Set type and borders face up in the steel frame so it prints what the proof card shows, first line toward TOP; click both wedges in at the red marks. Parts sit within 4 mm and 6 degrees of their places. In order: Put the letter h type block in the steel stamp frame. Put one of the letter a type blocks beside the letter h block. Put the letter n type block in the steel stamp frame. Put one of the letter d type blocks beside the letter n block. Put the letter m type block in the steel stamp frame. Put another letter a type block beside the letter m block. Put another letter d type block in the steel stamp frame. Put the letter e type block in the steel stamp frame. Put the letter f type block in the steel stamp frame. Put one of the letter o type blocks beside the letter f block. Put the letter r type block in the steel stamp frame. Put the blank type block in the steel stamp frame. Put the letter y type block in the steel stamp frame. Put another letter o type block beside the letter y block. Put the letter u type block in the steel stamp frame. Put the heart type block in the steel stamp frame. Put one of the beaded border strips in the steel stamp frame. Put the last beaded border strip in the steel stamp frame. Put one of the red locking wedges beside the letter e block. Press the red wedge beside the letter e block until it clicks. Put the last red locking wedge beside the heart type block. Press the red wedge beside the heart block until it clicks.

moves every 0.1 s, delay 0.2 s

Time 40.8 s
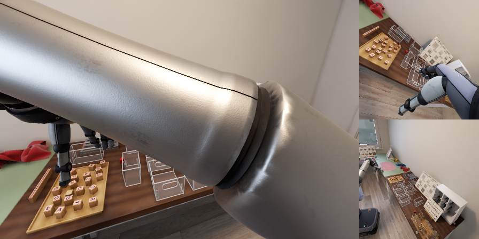C521 R456539301500600500501500600081t513490603i518589604m503590605r489590602e523526259 E500520

hold
R500498500
R500494500e500495500
R500488500e500489500
R500482499e500481500
R499476499e500476500
R499470500e498472499
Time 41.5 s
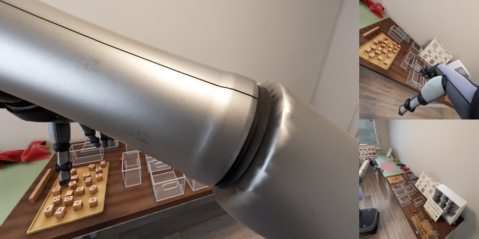C521 R456539301500600500501500600081t513490603i518589604m503590605r489590602e523526259 E500520

R500465500e497471498
R500466500e497471498
R500469500e499472499
R500471500e499472500
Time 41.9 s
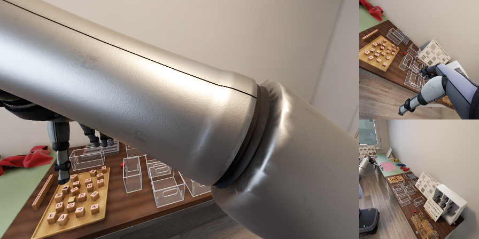C521 R456538301500600500501500600081t513490603i518589604m503590605r489590602e522526259 E500520

R500473500e500472500
R500472500e500472500
R499473499e500472500
R499471500e500472500
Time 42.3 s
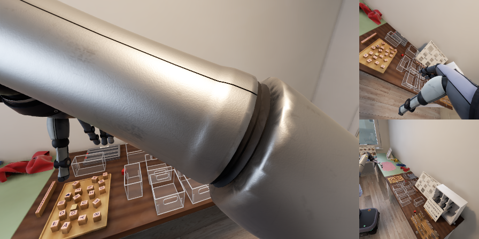C521 R456537301500600500501500600081t513490603i518589604m503590605r489590602e522526259 E500520

R499473500e501472501
R500472500e501471501
R500472500e501471500
R500471499e500471500
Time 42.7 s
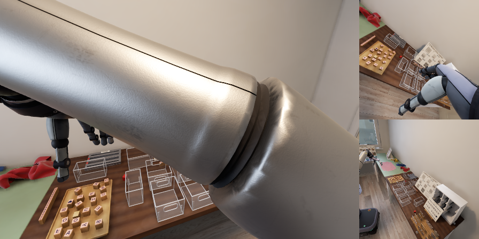C521 R456537301500600500501500600081t513490603i518589604m503590605r489590602e522526259 E500520

R500471499e500472500
R500471499e500472500
R500471500e500472500
R500472500e500472500
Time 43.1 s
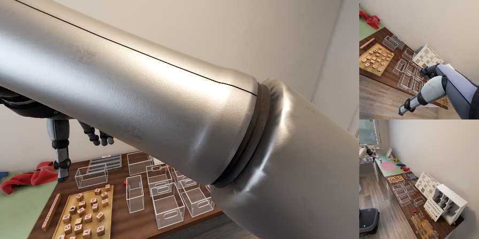C521 R456537301500600500501500600081t513490603i518589604m503590605r489590602e522526259 E500520

R500472500e500472500
R499473500e500472500
R499475500e502472501
R499480500e503474502
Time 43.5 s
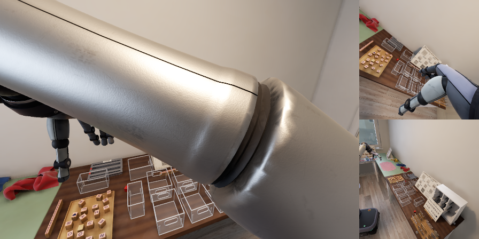C521 R456537301500600500501500600081t513490603i518589604m503590605r489590602e522526259 E500520

R500487500e503482502
hold
hold
hold
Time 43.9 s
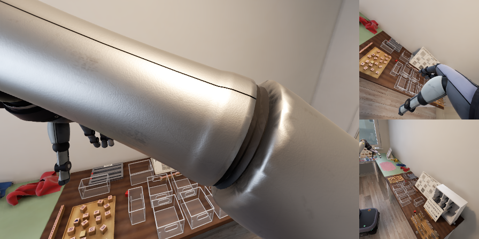C521 R456539301500600500501500600081t513490603i518589604m503590605r489590602e523526259 E500520

hold
E502507
E510528
E521557
E529579
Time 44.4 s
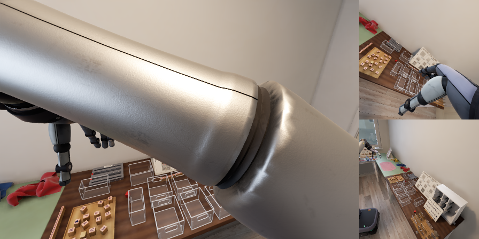C521 R456539301500600500501500600081t513490603i518589604m503590605r489590602e523526259 E500520

E530581
E522560
hold
hold
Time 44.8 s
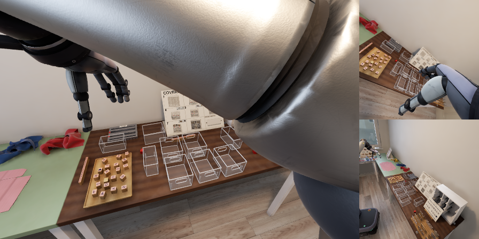C536 R463532305500600500511500599081t513490603i518589604m503590605r489590602e526518258 E506535

hold
hold
hold
hold
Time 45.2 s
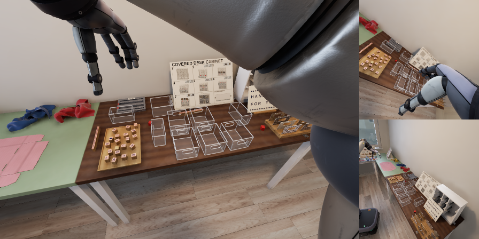C543 R467529308500600500515500599081t513490603i518589604m503590605r489590602e528515257 E508542

hold
R499500499500499500500
R497502499499496500500
R493506498497492501500e503499501
R489510497495486502500e505499501
R485514496494480503500e508499500
R481517493493474505500e510500501
R477520491492469507500e512500501
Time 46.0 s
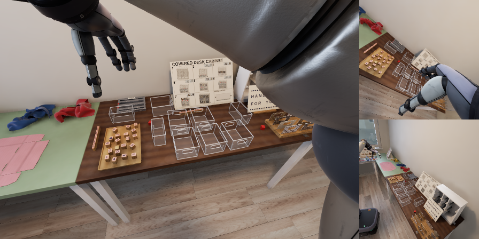C543 R465530307499600498508503600081t513490603i518589604m503590605r489590602e528515258 E508542

R474521488491466511500e515500501
R471521486492464515500e517500502
R470519484493463519500e520500502
R471515484495464524500e521501502
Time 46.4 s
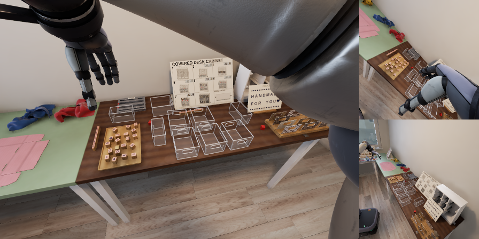C543 R458536304495599488476510597081t513490603i518589604m503590605r489590602e532515258 E508542

R472510487497467530500e523502501
R475504493500473535500e525503501
R481498503503482538500e526503501
R489493515506492540500e527503501
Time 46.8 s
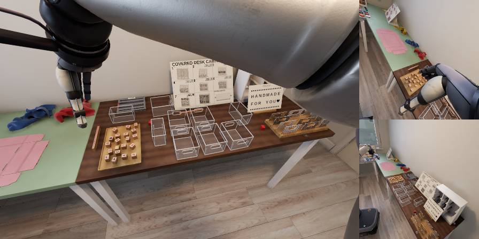C543 R449542299479595477439506579081t513490603i518589604m503590605r489590602e538515258 E508542

R499493530509504539500e528504500
R512496545511516535500e528505500
R527504558511527529500e528506499
R544516567510537520500e528507499
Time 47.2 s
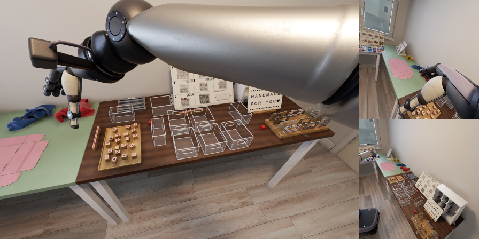C543 R442540302446580476431474568081t513490603i518589604m503590605r489590602e546516258 E508542

R562531571508544510500
R578549568503550498500e526508497
R592565558498551489500e525508497
R602578542491550481500e524508496
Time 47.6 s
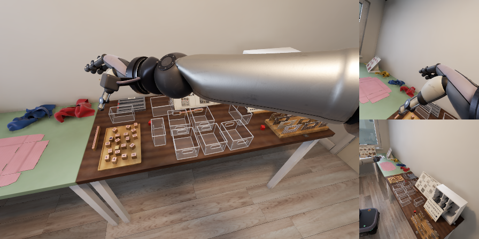C543 R453543322423563508467451581081t513490603i518589604m503590605r489590602e555519258 E508542

R608587523484547476500e524509497
R609590504478544474500e524511497
R606589487473540475500e524514499
R598583474471536478500e524516499
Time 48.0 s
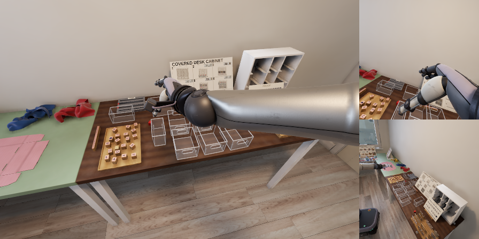C543 R484565339447575540508457590081t513490603i518589604m503590605r490590602e563522257 E508542

R588575465471532481500e524517500
R575564460473527484500e521516500
R561553459477523487500e518515501
R547540462481518490500e515512500
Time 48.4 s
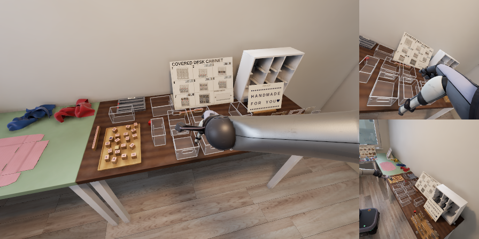C543 R518593333483594529538479590081t513490603i518589604m503590605r490590602e572527257 E508542

R533529469485513492500e511510501
R521518479490509494500e507506501
hold
R504504495
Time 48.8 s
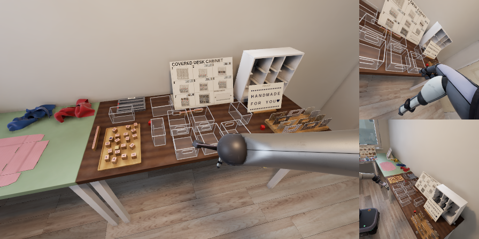C543 R536609320499600508556494583081t513490603i518589604m503590605r490590602e577531257 E508542

hold
hold
hold
hold
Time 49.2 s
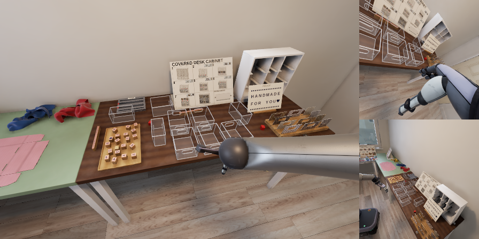C543 R539612317502600503559496581081t513490603i518589604m503590605r490590602e578532257 E508542

hold
R498499500
R497498500
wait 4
B503500504
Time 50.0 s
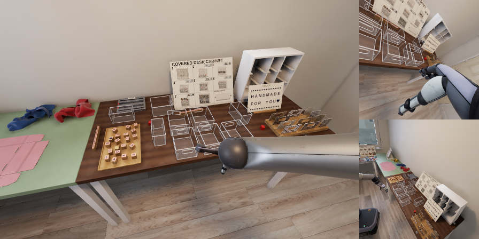C543 R539611317502600503559496581081t513490603i518589604m503590605r490590602e578532257 E508542

B510500513
R499500501499500500500 B518500525
B527500536
B535501547
B542501556
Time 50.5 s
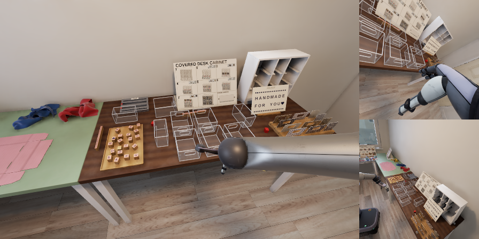C542 R539611317502600504559496581081t513490603i518589604m503590605r490590602e578532258 E508542

B547502565
B552502572
B557503578
B560503581
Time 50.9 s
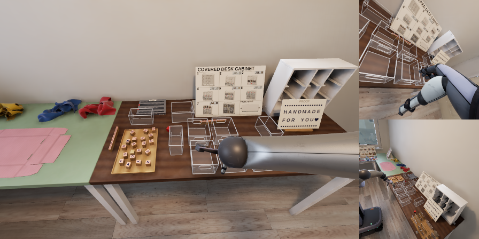C543 R538611317502600503559497581081t513490603i518589604m503590605r490590602e578532258 E508542

B562503583
B562503584
B561503584
B558503581
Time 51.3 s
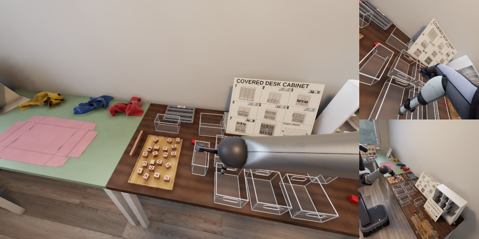C543 R538611317502600502559497581081t513490603i518589604m503590605r490590602e577532257 E508542

B555503576
B551502569
B546502562
B539501553
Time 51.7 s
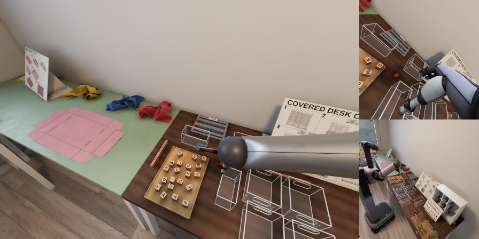C543 R538611317502600502559497581081t513490603i518589604m503590605r490590602e577532257 E508542

B532501544
B524500533
B515500521
B507500509
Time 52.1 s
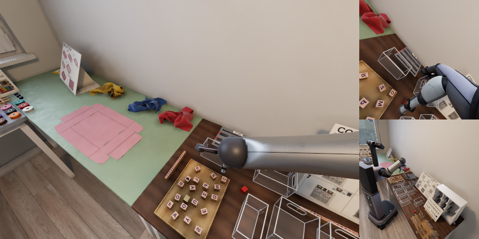C543 R539611316502600502559497581081t513490603i518589604m503590605r490590602e578532256 E508542

hold
hold
hold
hold
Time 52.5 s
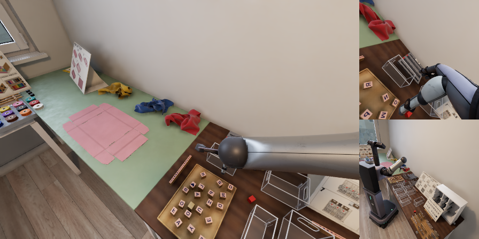C543 R539611316502600502559497581081t513490603i518589604m503590605r490590602e578532257 E508542

hold
Ri499500500m500496500r500499500
Ri498500500m500476497r500485501
Ri496500500m501455480r500459492
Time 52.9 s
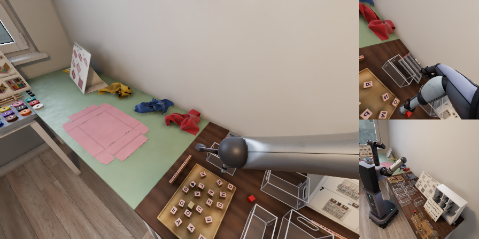C543 R539611317502600502559497581081t513490603i518589604m503590605r490590602e578532257 E508542

Ri496500500m501454466r502447467
Rm501471461r502461457
Rm501489475r502482464
hold
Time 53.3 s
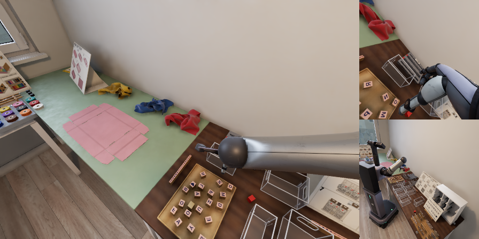C543 R539611317502600503559497581066t513490603i514589604m504548589r490551594e578532257 E508542

Rm500499496r500499494
Rr500500496 E498500
Rm500500499 E483504
E455511
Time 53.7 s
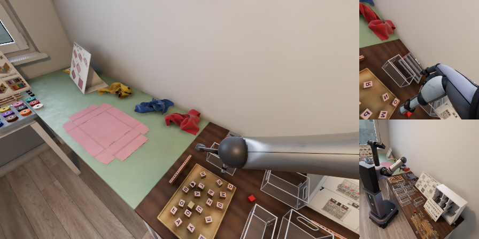C543 R539611317502600503559497581060t513489603i513588604m505537564r491533559e578532257 E508542

E423519
E403524
E405524
E430518
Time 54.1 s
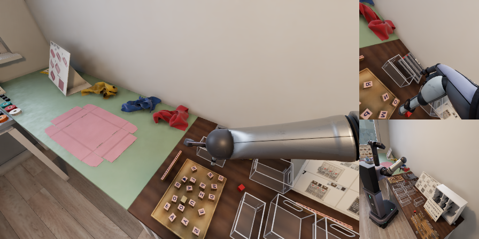C545 R526610322502600503547497588060t513489603i513588604m505537562r491533556e573531269 E500544

hold
hold
hold
hold
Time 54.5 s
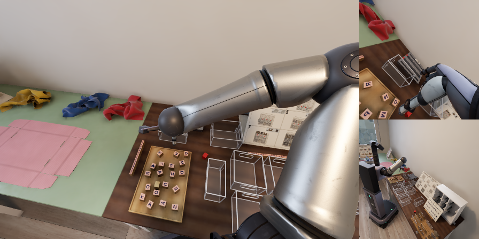C549 R492608328501600503516497599060t513489603i513588604m505537563r491533556e554529292 E481549

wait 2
R498504494500500499500t500502501i500498501
R496510486500500497500t500510501i500490501
R493522472500500495500t500511501i500488501
R490533460499500492500t500512501i500488500
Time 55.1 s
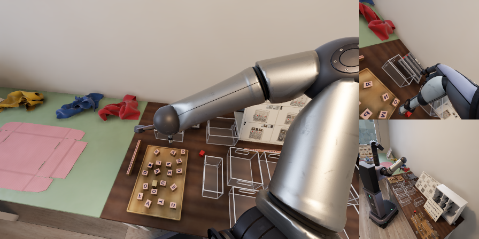C550 R490608328501600503514497599060t513490603i513587604m505537563r491533556e553529294 E480549

R488543449498500490500i500489500
R488548446498500489500i500489500
R489549452498500489500t500503498i500488500
R492546463498500489500t500507499i500496500
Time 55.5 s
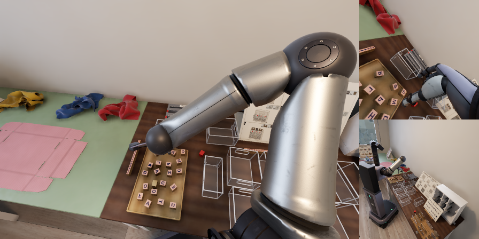C550 R488617317508600503514496599039t513503606i513573605m505537563r491533556e541528297 E480549

R494537477499500491500t500509500i500495500
R497526488499500494500t500511500
R498515495t500502500i500495499
Rt501516497i502481495m500500498r500500498
